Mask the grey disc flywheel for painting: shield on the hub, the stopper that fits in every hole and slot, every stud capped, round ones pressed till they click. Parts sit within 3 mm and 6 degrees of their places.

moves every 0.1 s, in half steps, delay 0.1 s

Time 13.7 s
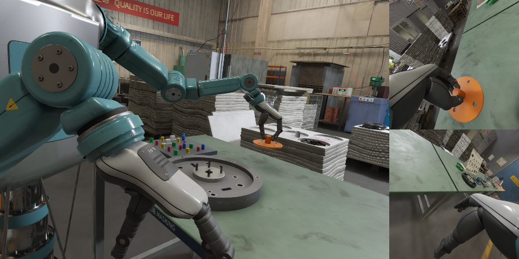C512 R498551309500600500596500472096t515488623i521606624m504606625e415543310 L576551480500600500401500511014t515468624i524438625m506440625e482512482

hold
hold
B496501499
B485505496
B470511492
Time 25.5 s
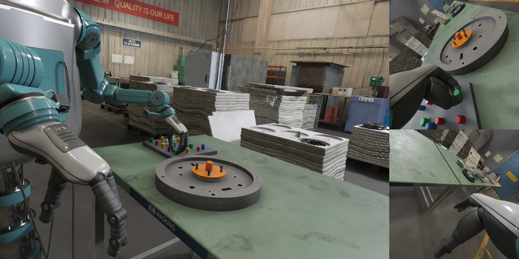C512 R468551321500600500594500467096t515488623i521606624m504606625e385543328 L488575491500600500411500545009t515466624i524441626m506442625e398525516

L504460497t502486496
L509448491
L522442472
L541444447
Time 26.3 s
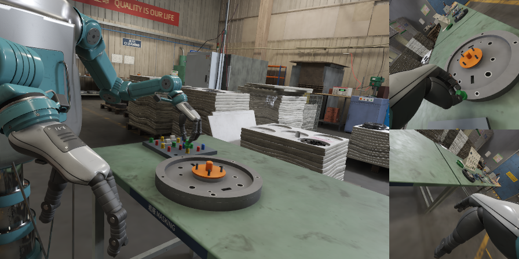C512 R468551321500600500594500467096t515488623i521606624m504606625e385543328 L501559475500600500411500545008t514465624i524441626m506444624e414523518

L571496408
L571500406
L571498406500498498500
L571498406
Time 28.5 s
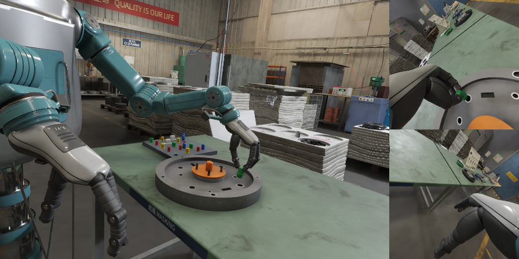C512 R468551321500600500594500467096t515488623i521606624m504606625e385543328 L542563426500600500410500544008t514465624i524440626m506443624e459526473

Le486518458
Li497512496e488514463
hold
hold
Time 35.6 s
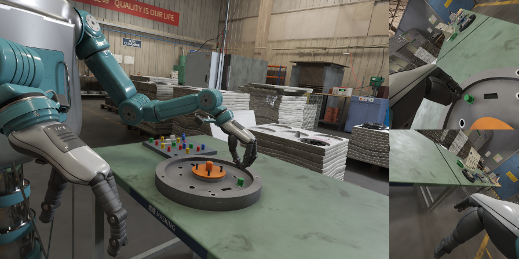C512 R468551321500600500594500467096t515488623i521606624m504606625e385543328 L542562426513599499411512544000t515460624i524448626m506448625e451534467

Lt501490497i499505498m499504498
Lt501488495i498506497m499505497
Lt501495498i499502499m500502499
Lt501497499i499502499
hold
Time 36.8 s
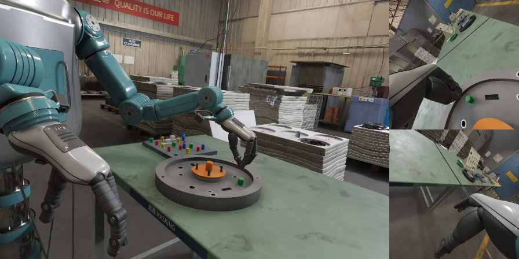C512 R468551321500600500594500467096t515488623i521606624m504606625e385543328 L542560426513599499411512544000t515458624i523450625m506449625e452533467

L515518494500500516500
L509544495501500518500
L504548497502500514500
L502536500501500508500
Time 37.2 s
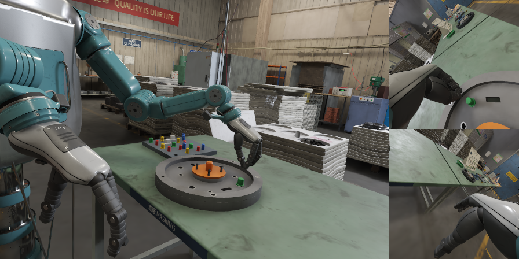C512 R468551321500600500594500467096t515488623i521606624m504606625e385543328 L544562425503600500410503544000t515458624i523450625m506449625e457529464

L502518500
L500506500
hold
hold
hold
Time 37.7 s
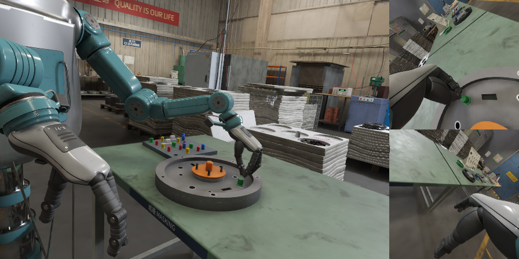C512 R468551321500600500594500467096t515488623i521606624m504606625e385543328 L545567425500600500410500544000t515458624i523450625m506449625e458529463

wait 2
L500508500
L500516500
L500522500
L500528500
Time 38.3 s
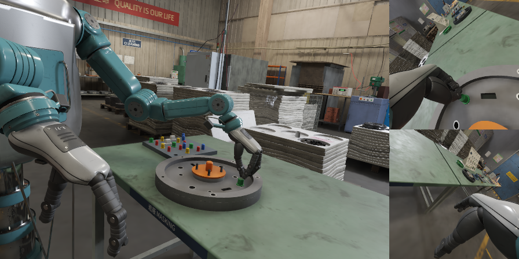C512 R468551321500600500594500467096t515488623i521606624m504606625e385543328 L545569425500600500410500544000t515458624i523450625m506449625e457529463

L500538500
L498554500t503478490i497511495m499510494
L498556502t506460476i494520490m498518488
L498556502501500504500t509451464i493524486m497522484
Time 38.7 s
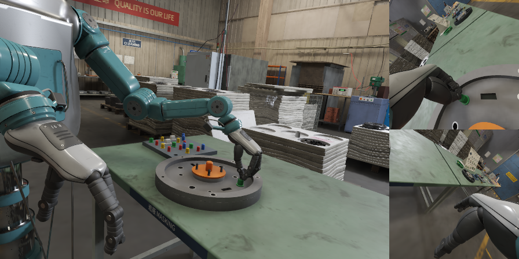C512 R467551322501600500594499467096t515488623i521606624m504606625e385543328 L545570425502600499410502544000t515458624i523452624m507451624e458529463

Lt509453465i493522487m497520486
Lt508455466i494520487m497518487
Lt508458467i494519488m497517488
Lt506463473i496516490m497514490
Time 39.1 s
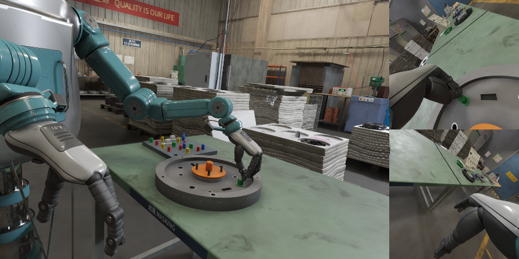C512 R467551321500600500594500467096t515488623i521606624m504606625e385543328 L545570425501600499410502544000t515454622i523454624m506454622e458529463

Li496516491m497513491
Lt506460467i496519488m496515489
Lt506460467m495515490
L494538503t504465472i499517490m495511492
L494512503t500485488i503501498m496499499
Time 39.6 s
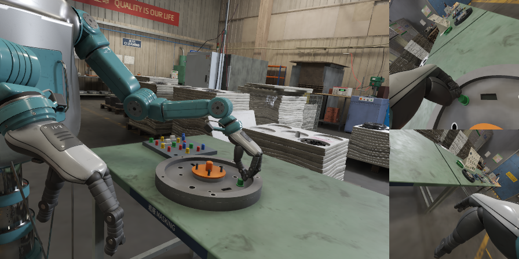C512 R467551321500600500594500467096t515488623i521606624m504606625e385543328 L545571425502600499410502544000t515455621i522451624m507453621e458529463

L494492503t498514499i506482503m497482505
L496476501t498526502i507477504m498475508
L495466509i505479503m498478506
L488470528t499516503i500491501m500489502
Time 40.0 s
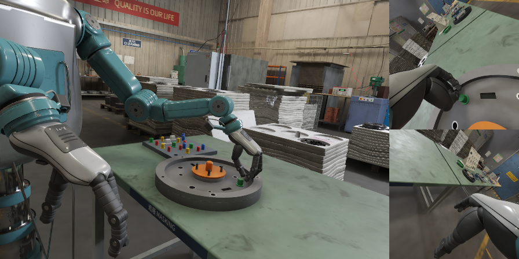C512 R468551321500600500594500467096t515488623i521606624m504606625e386543328 L545569425500600500410500544011t514463619i526437627m504438625e458529463

L480482554t500504501i499499499m500498499
L469490577500498500500t501499501i498502499m501501499
L461498591t501498501i498502499m501502499
L458500597500498500500t501498501
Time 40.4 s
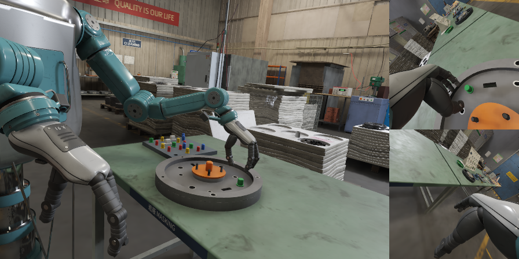C512 R468551321500600500594500467096t515488623i521606624m504606625e385543328 L540565435500600500410500544035t513479622i527429627m504429627e454531471

L458502599500498500500t501498501i499501499m501502499
L458502599500496500500
L458500599i499501500
L458500599500498502500t501499501i499501500m501501500
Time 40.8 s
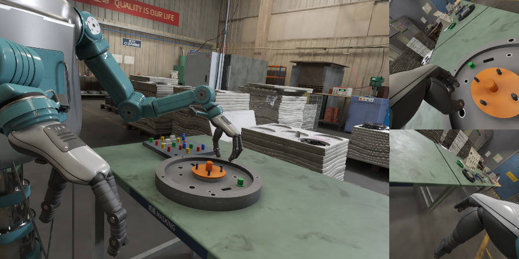C512 R468551321500600500594500467096t515488623i521606624m504606625e385543328 L532565455501600500409501542031t514476623i525430626m505430626e443534486

L458502599500498502500
L458502599500496502500e449496550
L456500600t500499500e448494546
L456500600t500499500
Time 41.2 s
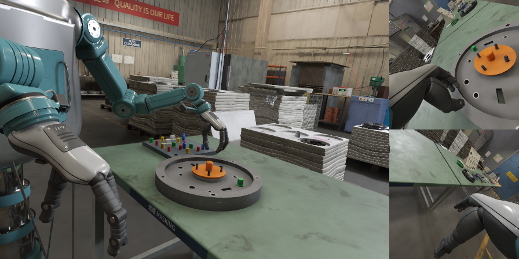C512 R468551322500600500594500467096t515488623i521606624m504606625e385543328 L523565476500600499408501540029t515475624i524431626m506431626e433534498

L458500599502498500500
L458502599500496500500
L458502599500496500500
L458502599
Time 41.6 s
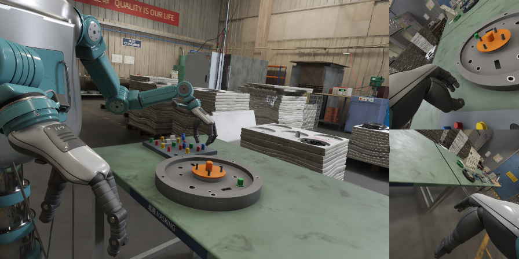C512 R468551321500600500594500467096t515488623i521606624m504606625e385543328 L514564496500600500408501539028t515475624i524431626m506431626e422531507

L460508595502498502500
L464520584
L473528563
L485534533
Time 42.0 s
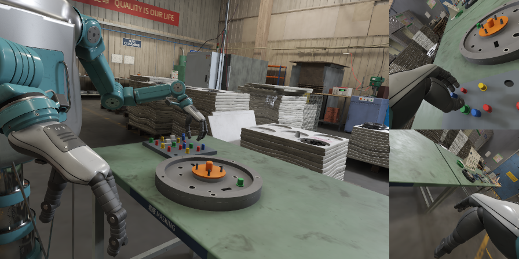C512 R468551321500600500594500467096t515488623i521606624m504606625e385543328 L505566516500600500407500537028t515475624i524431626m506431626e415528513

L496528511
L500516502
L500504500
hold
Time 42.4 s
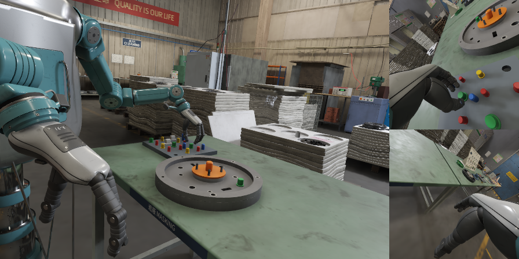C512 R468551321500600500594500467096t515488623i521606624m504606625e385543328 L504571520500600500407500537028t515475624i524431626m506431626e414528513

hold
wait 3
L502508500
L502518500
L502522500
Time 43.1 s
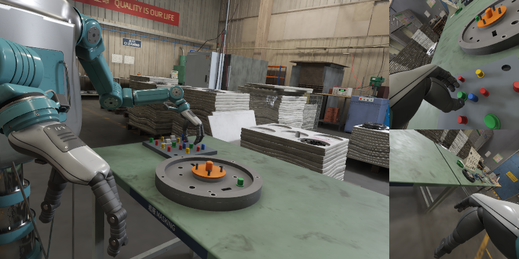C512 R468551321500600500594500467096t515488623i521606624m504606625e385543328 L504572520500600500407500537028t515475624i524431626m506431626e414529513

L502520500
L500512500
hold
hold
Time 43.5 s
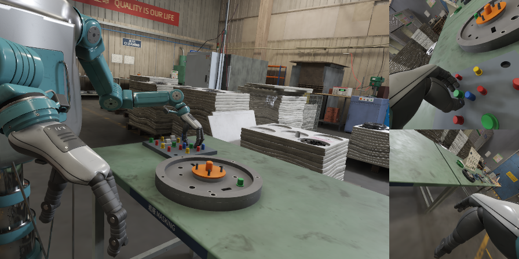C512 R468551321500600500594500467096t515488623i521606624m504606625e385543328 L504576520500600500407500537028t515475624i524431626m506431626e414529512

hold
Lt500496500i500507499m500506499
hold
Lt500496500i500506500m500505500
Lt500496500i500505500m500504500
Li500504500m500504500
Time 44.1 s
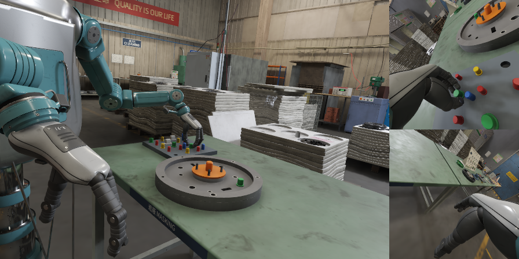C512 R468551321500600500594500467096t515488623i521606624m504606625e385543328 L504576520500600500407500537019t515471624i524438625m506437625e414529512

Lt500497500i500506500m500505500
Lt500496500i500505500m500505500
Lt500501500i499501500m500505500
Lt500495499i499502499m500502499
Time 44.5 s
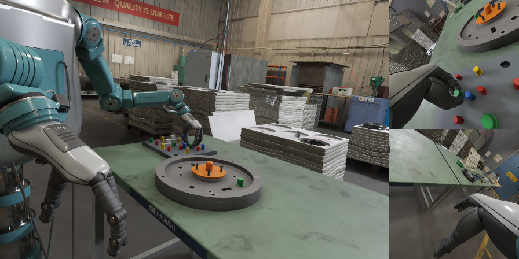C512 R468551321500600500594500467096t515488623i521606624m504606625e385543328 L504576520500600500407500537012t515469625i525442626m506441626e414529512

Lt501488496i498505497m500503497
Li499505498
Lm500504498
L500492500i499506498m500505498
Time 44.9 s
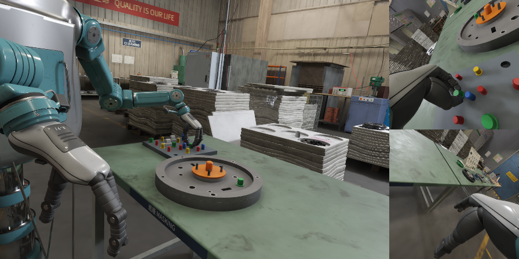C512 R468551321500600500594500467096t515488623i521606624m504606625e385543328 L504576520500600500407500537011t515467624i524442625m506441625e414529512

L500476500i499507498m500506498
L503460495t501490497
L506450487498498500500t501489497
L517448463e512500498
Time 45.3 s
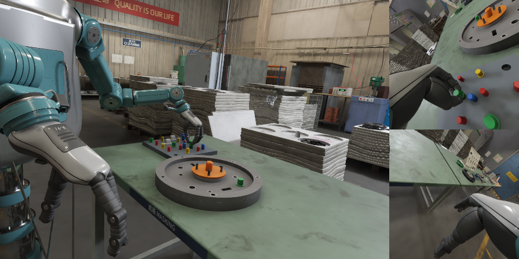C512 R468551322500600500594500467096t515488623i521606624m504606625e385543328 L504571520500600500407500537010t515467624i524443625m507442625e414528513

L530454433500498500500t501488497i498507498
L543466409500498500500
L547480398500496500500t501487496m499507497
L547492394t502485495i498508497
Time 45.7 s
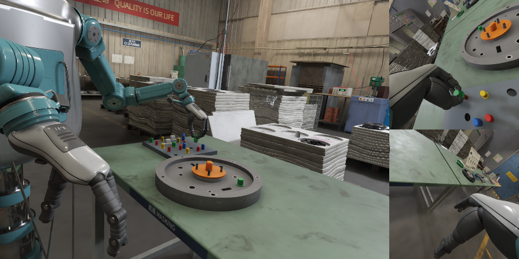C512 R468551321500600500594500467096t515488623i521606624m504606625e385543328 L509562507500600500407500536010t515467624i524443626m507442625e419529511

L547498392
L548500392500498498500
L548500392500496498500
L547500394e555516437
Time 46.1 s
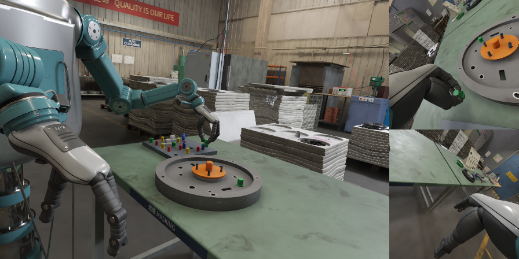C512 R468551321500600500594500467096t515488623i521606624m504606625e385543328 L519561485500600500406500534010t515467624i524443626m506442625e429532504

L544500400498498500500
L538504419
L529512449
L519512477
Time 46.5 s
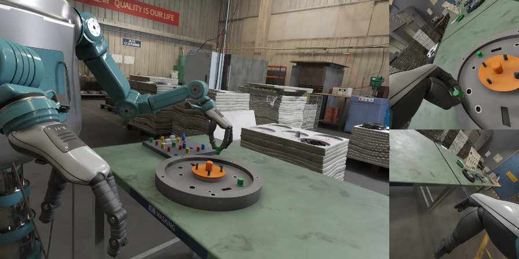C512 R468551321500600500594500467096t515488623i521606624m504606625e385543328 L529561465500600500405500532010t515467624i524443626m506442625e440534492

L509508493
hold
hold
hold
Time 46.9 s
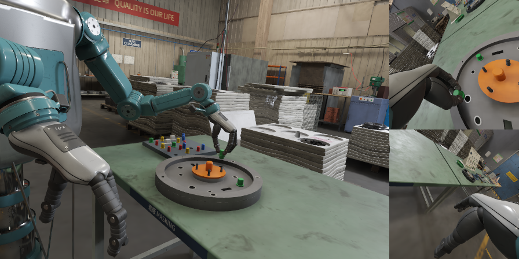C512 R468551321500600500594500467096t515488623i521606624m504606625e385543328 L531563462500600500405500532010t515467624i524443626m506442625e442534489

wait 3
L496512499
L494524499
L496528499
L498522498
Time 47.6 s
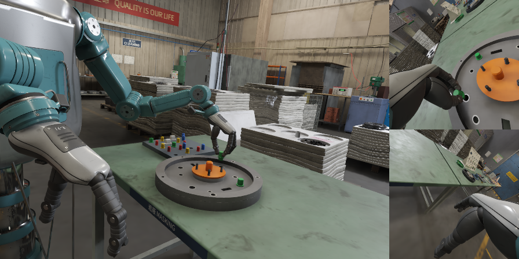C512 R468551321500600500594500467096t515488623i521606624m504606625e385543328 L531565462500600499405500532010t515467624i524443626m506442625e441535489

L502518500
L506518501
L509516503
L509512503
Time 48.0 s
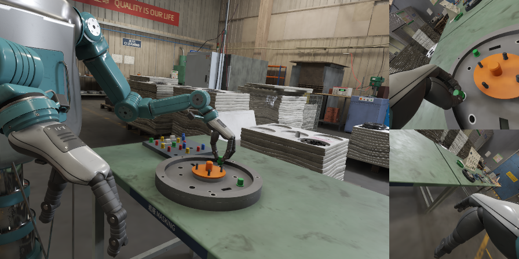C512 R468551321500600500594500467096t515488623i521606624m504606625e385543328 L531570462500600499405500532010t515467624i524443626m506442625e440535489

L504510501
L500510500
L500510500
hold
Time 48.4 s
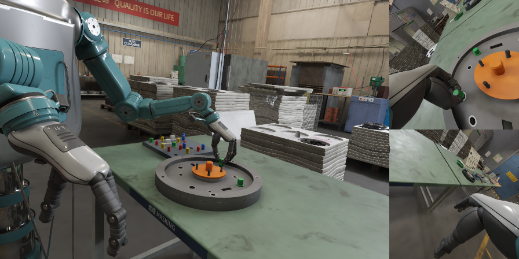C512 R468551321500600500594500467096t515488623i521606624m504606625e385543328 L532571462500600499405501532009t515466624i524443626m506442625e441535488

hold
hold
L498494502
L496478501
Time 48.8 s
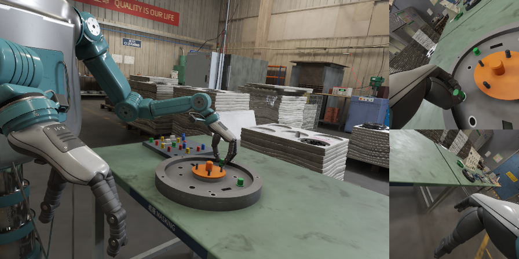C512 R468551321500600500594500467096t515488623i521606624m504606625e385543328 L532572462500600499405501532009t515466624i524442626m506442625e441535488

L494456499
L490444498t501487496i498509497
hold
L500490500
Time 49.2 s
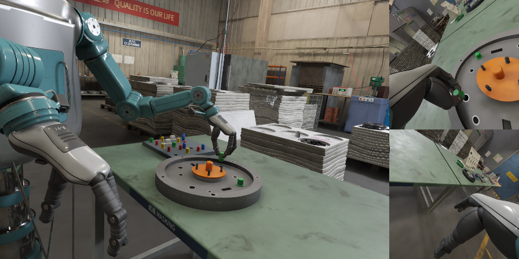C512 R468551321500600500594500467096t515488623i521606624m504606625e385543328 L531564462500600500405500532009t515466624i524442626m506442625e441534490

hold
L502502500
hold
hold
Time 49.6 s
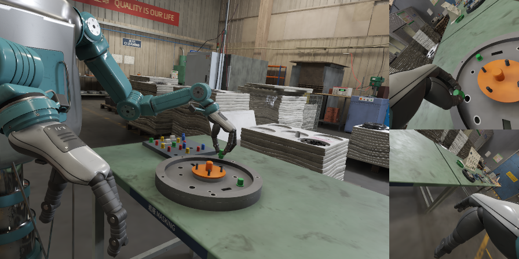C512 R468551321500600500594500467096t515488623i521606624m504606625e385543328 L531563462500600499405500532009t515467624i524443626m506442625e442534490

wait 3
L498514500
L496526499
L496528499
L498524498
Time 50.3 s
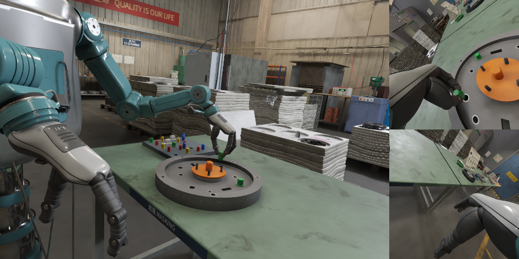C512 R468551321500600500594500467096t515488623i521606624m504606625e385543328 L530566462500600499405500532009t515467624i524443626m506442625e441535489

L504520499
L506518501
L509514503
L509512503
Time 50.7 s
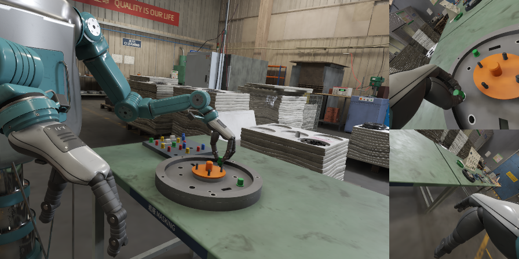C512 R468551321500600500594500467096t515488623i521606624m504606625e385543328 L531570462500600499405500532009t515467624i524443626m506442625e440535489

L504512501
L500512500
hold
hold
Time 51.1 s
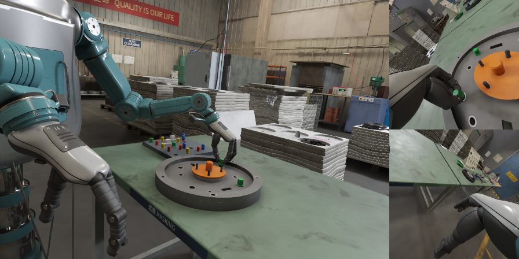C512 R468551321500600500594500467096t515488623i521606624m504606625e385543328 L532571462500600499405501532009t515466624i524443626m506442625e441535488

L498496500
L496480501
L494458499
L490444498
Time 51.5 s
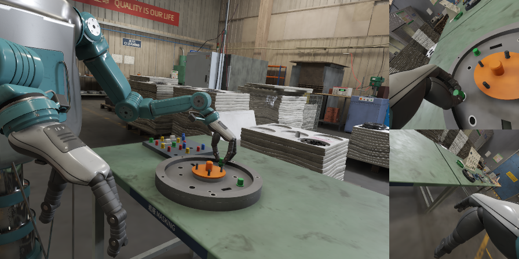C512 R468551321500600500594500467096t515488623i521606624m504606625e385543328 L532570462500600500405500532009t515467624i524443626m506442625e441535489

L493462497
L500490500
L504504501
hold
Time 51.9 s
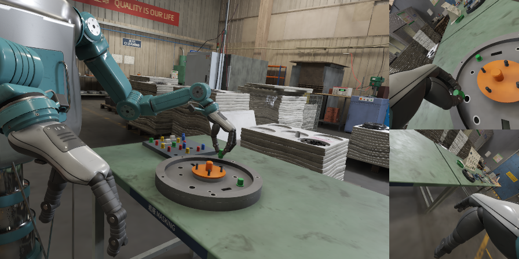C512 R468551321500600500594500467096t515488623i521606624m504606625e385543328 L531563462500600500405500532009t515467624i524443626m506442625e442534490

L500500500
hold
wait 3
L500514500
L500526498
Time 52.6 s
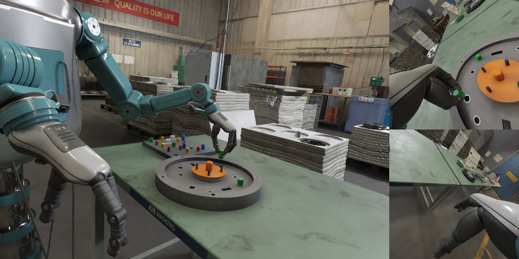C512 R468551321500600500594500467096t515488623i521606624m504606625e385543328 L531563462500600499405500532009t515467624i524443626m506442625e442534490

L500530498
L500524498
L502518500
L506516501
